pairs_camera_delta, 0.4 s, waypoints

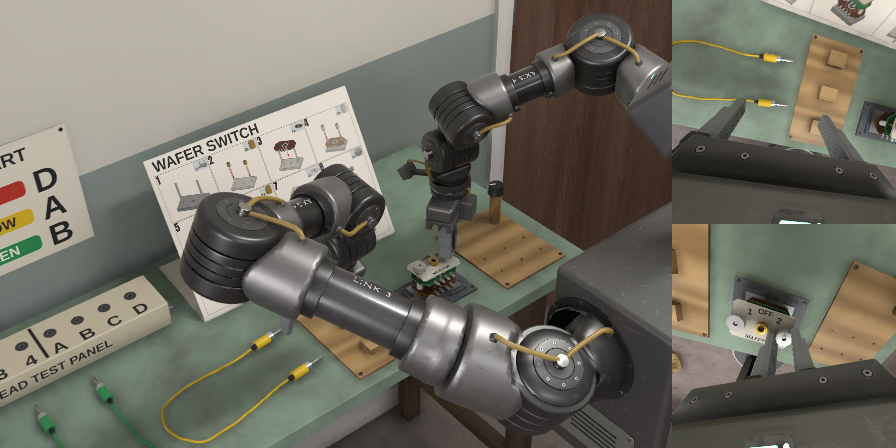R 197 40 1648, 5 80 60, 39 -57 72, 20. L -33 137 1473, -20 55 81, 79 -40 46, 100. Base. Camera 1120, -6 -80 -60

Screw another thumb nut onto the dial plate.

R: position x=+1 y=+1 z=+0 rotation rx=+2.6 ry=+45.4 rz=+34.4 grip=-5 | L: position x=+0 y=+0 z=+0 | base forward=+0 left=+0 turn_left=+0.0
